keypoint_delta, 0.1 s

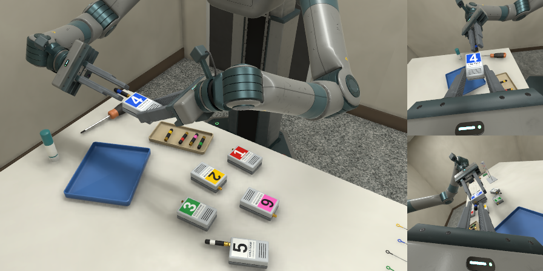R -203 500 747, 85 16 -50, -47 64 -61, 19. L -121 509 683, -74 52 43, 50 0 87, 49. Camera 702, 0 65 76, 100 0 0

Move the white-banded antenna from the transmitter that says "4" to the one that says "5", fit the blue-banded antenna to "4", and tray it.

R479497512503503508496495493 L500500500495500492504500509
